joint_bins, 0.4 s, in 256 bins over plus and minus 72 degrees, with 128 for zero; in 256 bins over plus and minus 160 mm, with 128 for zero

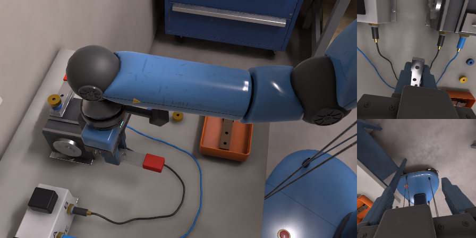R joints -19 22 92 0 -114 19, 529 -63 195, 0 0 -100, 0 -100 0, 94. L joints 36 19 83 0 -101 -14, 459 494 119, 0 0 -100, 37 -93 0, 21. Torso joints 845. Base. Camera 173 690 721, 33 -45 -83, -79 -61 2

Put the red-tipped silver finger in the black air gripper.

128 128 128 128 128 128 255 128 130 135 128 118 158 1 128 128 128 128
